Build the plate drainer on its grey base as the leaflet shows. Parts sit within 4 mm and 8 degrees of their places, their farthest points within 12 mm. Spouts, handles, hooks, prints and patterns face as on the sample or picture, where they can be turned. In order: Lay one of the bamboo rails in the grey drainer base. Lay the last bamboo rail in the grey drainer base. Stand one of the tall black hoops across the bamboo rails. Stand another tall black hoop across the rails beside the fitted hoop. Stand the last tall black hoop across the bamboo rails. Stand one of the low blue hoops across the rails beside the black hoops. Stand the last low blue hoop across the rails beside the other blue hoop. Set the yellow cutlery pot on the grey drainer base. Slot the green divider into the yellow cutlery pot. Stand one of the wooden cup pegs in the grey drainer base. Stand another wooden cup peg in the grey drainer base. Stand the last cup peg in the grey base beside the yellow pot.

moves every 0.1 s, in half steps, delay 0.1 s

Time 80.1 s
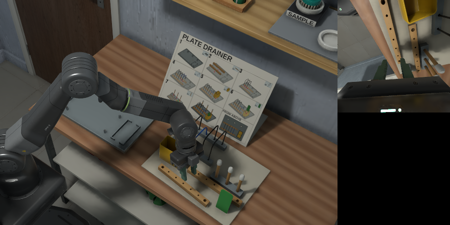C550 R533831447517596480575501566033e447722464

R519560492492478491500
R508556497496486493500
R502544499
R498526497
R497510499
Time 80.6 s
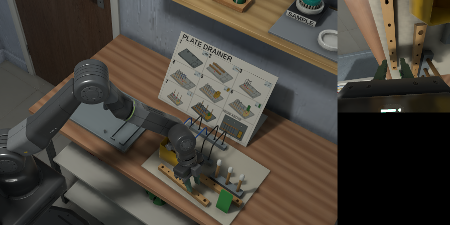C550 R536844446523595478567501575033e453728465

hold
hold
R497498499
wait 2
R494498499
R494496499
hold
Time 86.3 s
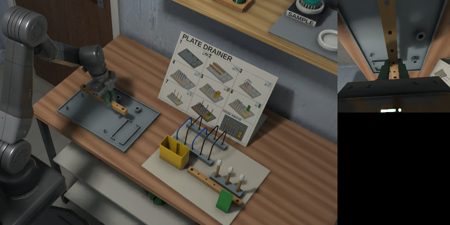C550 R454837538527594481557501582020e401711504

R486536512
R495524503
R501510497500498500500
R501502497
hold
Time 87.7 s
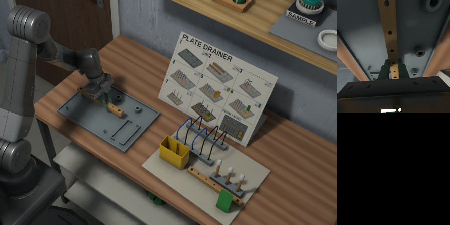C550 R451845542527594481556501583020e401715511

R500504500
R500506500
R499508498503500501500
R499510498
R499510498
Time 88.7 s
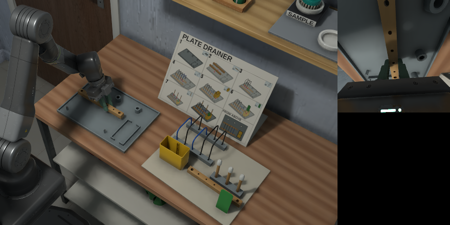C550 R451849542527594482556500583020e402717514

R501516497
R501516497
R501516497
R499514496
R499514496
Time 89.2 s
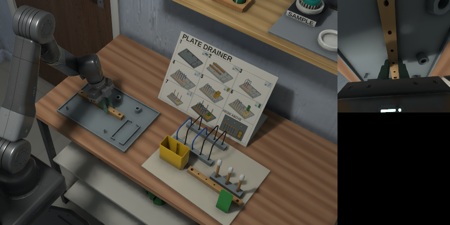C550 R451852542526595482556500583020e404719516

R499516496
hold
R500500500
R499500498
hold
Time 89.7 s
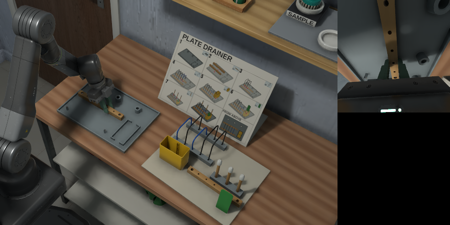C550 R451852542526595482556500583020e404719516

hold
hold
hold
R499500496500500500510
R499500496500500500509
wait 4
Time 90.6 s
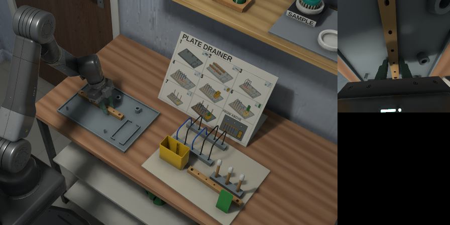C550 R451853542526595482556500583029e404719516

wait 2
R499486498
R499470498
R504454495
R514446486
R537448466
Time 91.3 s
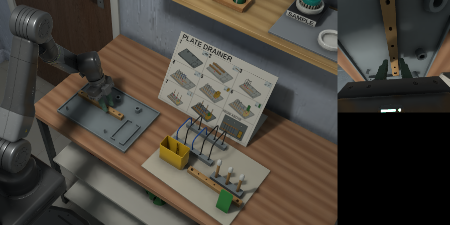C550 R451847542526595482556500583029e402716512

R559456448
R573464437501502502500
R579470431502502503500
R581474427502502503500
R581478427502502503504
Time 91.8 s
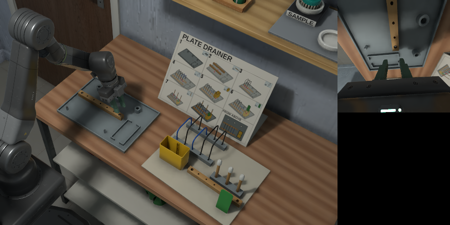C550 R467836529525595483557500582029e407710499

R581480427501502502500
R582478428501502502500
R580478430501502502500
R579478428502502503500
R579480428502502503500
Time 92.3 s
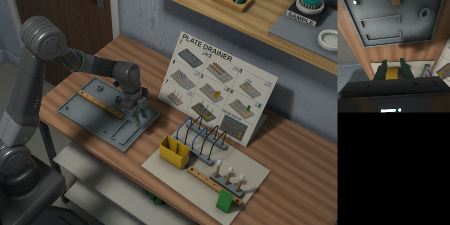C550 R489831510521596484558500581033e418710489

R581480427502502503500
R580480430501502502500
R580480430501502502500
R580482430501502502500
R581484427504502502500
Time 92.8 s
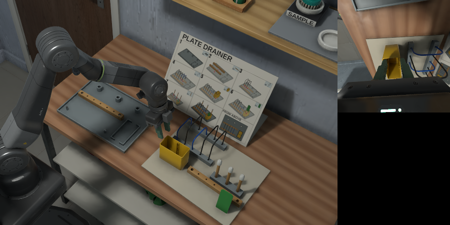C550 R511826491518597486560501580033e429713481

R581490427504502502500
R579496428501504502500
R579508431501502502500
R574524434501502502500
R562548445501502502500
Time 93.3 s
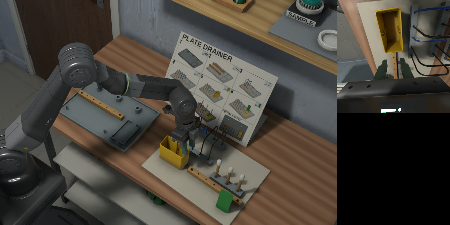C550 R533825472514598488561500579033e444722473

R544566461
R523570477
R508562490502500499500
R501544497
R499528498
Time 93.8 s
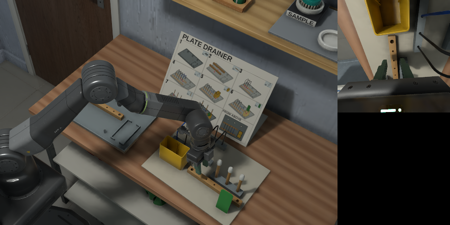C550 R544841463513599489562500578033e458734470

R497512499
hold
hold
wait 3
R496496501
hold
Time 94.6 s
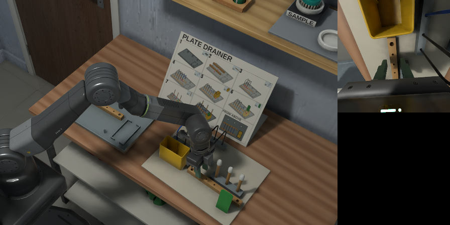C550 R544845463513599490562500578033e459736470

hold
hold
R497508499
R497518499
R497528499
R497532499
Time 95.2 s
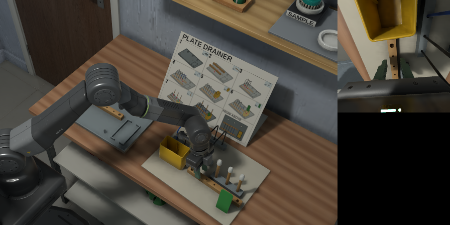C550 R544847463513599490562500578033e460736470

R497526499
R497516499
hold
hold
R497498499500500500467
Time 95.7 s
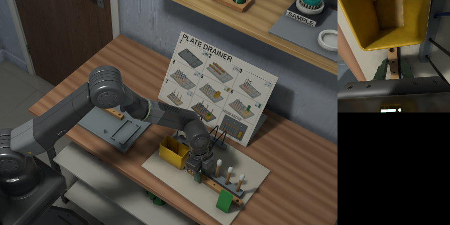C550 R544852463513599490562500578033e462739471

hold
hold
hold
R497498499
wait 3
R497486499
R497472499
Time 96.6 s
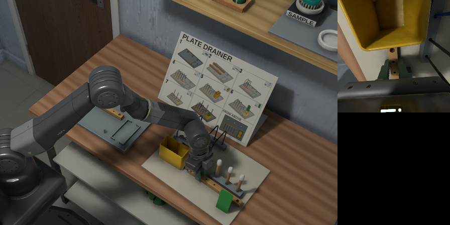C550 R544852463513599490562500578020e462739471

R497448499
R497428499
R493406500
R487396502
R468402507
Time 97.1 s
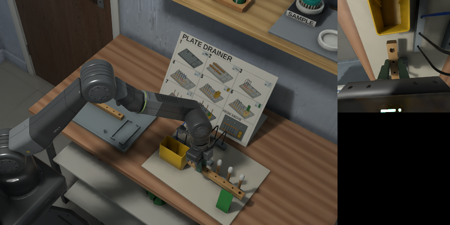C550 R543835463513599490562500578020e456732470

R448420516498498501500
R423444529
R407466541
R397482547500498500500
R397494552
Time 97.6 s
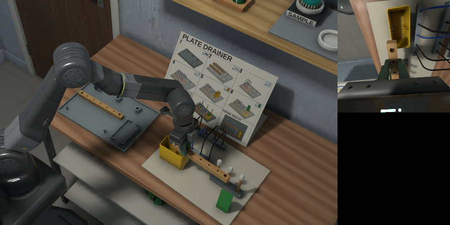C550 R526819470513599489561500579020e440717471

R399500553
R399504553
R400506555500498500500
R401508557
R402508558501498502500
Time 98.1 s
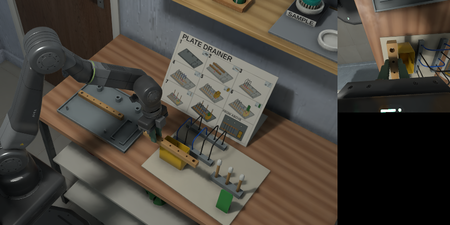C550 R499820484514598489560500580020e421707474

R401508557501498502500
R402510558
R402512558500498500500
R403512560
R403512560
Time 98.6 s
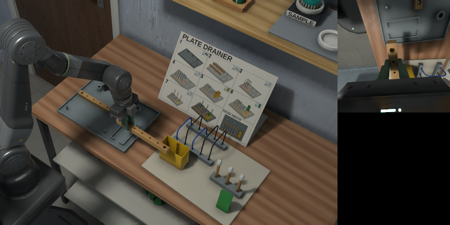C550 R473823500514598489559501581020e406702477

R404514562501498502500
R404514562
R406516560
R406518560
R407520562501498502500
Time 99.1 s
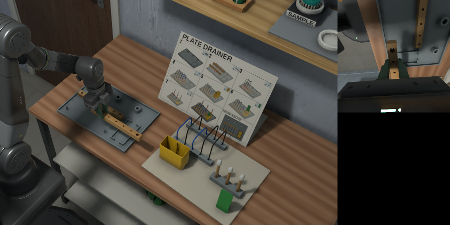C550 R448828516514599489558501581020e395700481

R407522562
R408524564500498500500
R410528563500498500500
R418532554
R432536546
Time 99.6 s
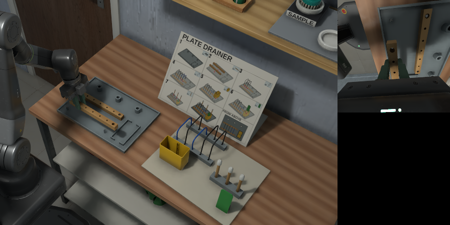C550 R423834532514598489557501582020e387702490

R456538532
R476538518
R493534507
R498524501
R501512497
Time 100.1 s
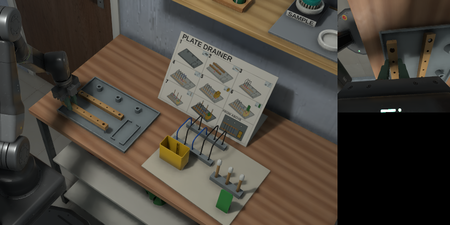C550 R415844538514599490557501582020e384707502

hold
hold
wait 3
R503500498
hold
hold
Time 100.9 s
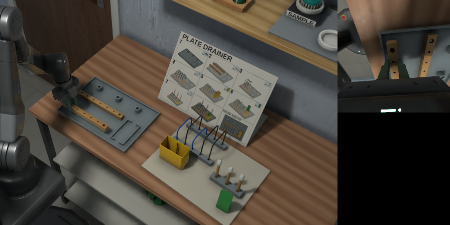C550 R415845538514599490557501582020e385708503

hold
hold
R499502498
R500506500500498500500
R498510501
R498510501
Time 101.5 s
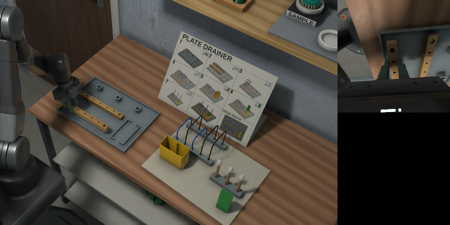C550 R415846538514599490556501583020e385708504

R499510498
R501510497
R501510497
R500510500
R499510498
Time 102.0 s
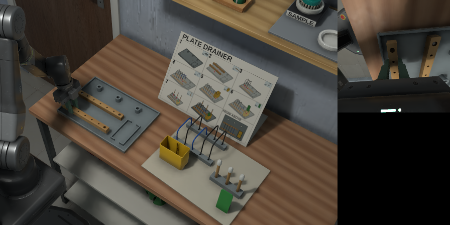C550 R415849538513599490556501583020e385710507

R501512497
R501512497
R501512497
R499512498
R499512498
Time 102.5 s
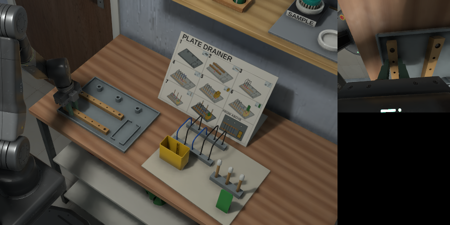C550 R415852538513599490556501583020e386711510

R501510497
R501514497
hold
hold
R500500500500500500500
hold
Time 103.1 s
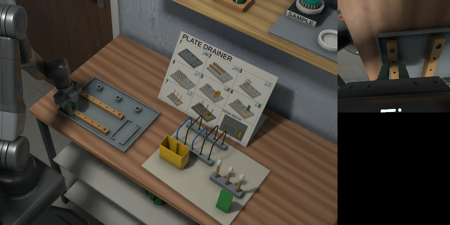C550 R415853538514599490556500583020e386712511

hold
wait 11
R499500498500500500510
R499500498500500500509
hold
hold
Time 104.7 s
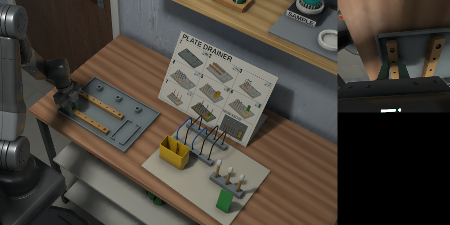C550 R415853538514599491556500583030e386712510

hold
R502498499
hold
hold
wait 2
R499486496
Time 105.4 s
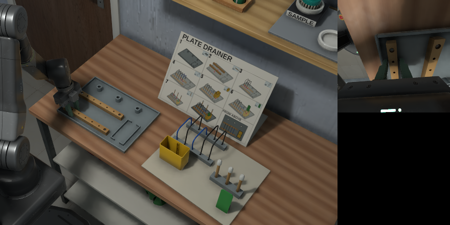C550 R415852538514599490556500583029e386712510

R499470496
R501448497
R507432496500502500500
R528424488501510502500
R554428481503516505500
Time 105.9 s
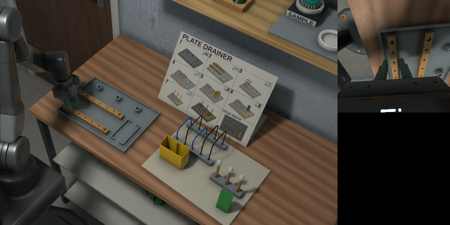C550 R416840537514599490557500582029e384706501

R576440473504526507500
R587452468506532508500
R592462468506536508500
R593466469507536507487
R593472469507536507500
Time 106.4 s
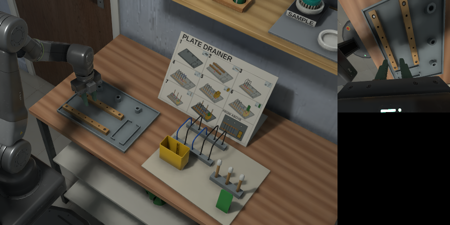C550 R438827530504600493577501564029e392702487

R594474468509538506500
R595476470508538504500
R595478470508538504500
R595480470509536503500
R597480469509536503500
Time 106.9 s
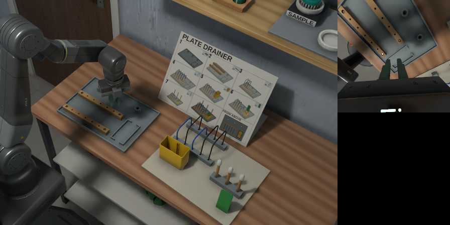C550 R463820523497600501594502534016e403703483

R597480469511538502500
R597482469511538502500
R597482469511536502500
R597484469510536501500
R598484471512538499500
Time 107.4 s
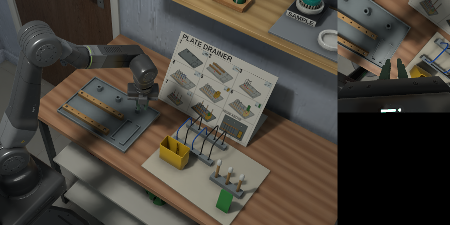C550 R490815515496599513600504501016e417707481

R600484469511538498500
R600486469511536498500
R599486468512536497500
R599486468511538495500
R602488468511538495500
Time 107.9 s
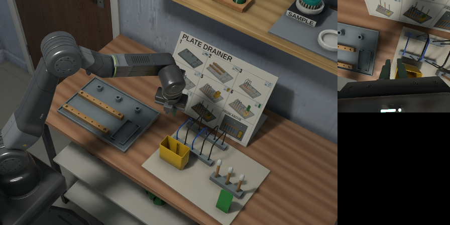C550 R517812507503597523594505467016e431713477

R603492470511536495500
R603494467510534493500
R599496468508528494500
R590504469505520497500
R570516475502512496500
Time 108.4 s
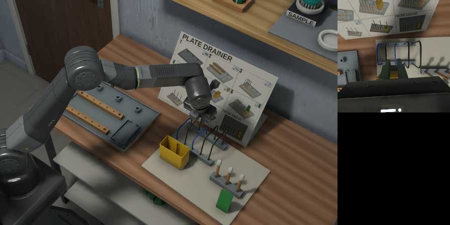C550 R545811498514595529581506441016e446723474

R548524482
R523522492
R506520498
R497510499
hold
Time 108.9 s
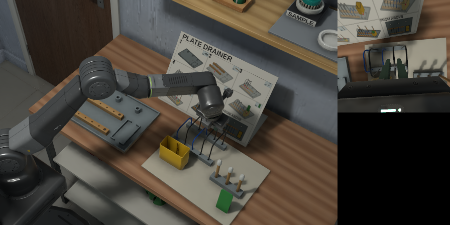C550 R554817495517594529578505438016e455732473

R497498499
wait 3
R496496501
R494496502
hold
hold
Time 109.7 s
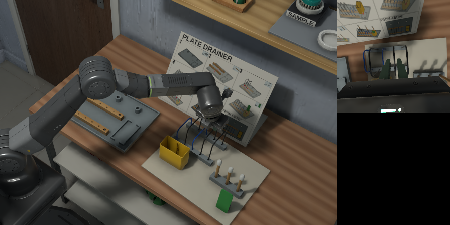C550 R554817496517594529578505438016e455732473

hold
R496508498501502502500
R496518498
R497528499
R497532499
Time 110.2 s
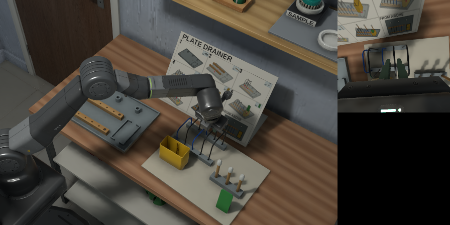C550 R554820495516594529578506438016e456733473

R497526499
R497516499
R497506499
hold
R497498499
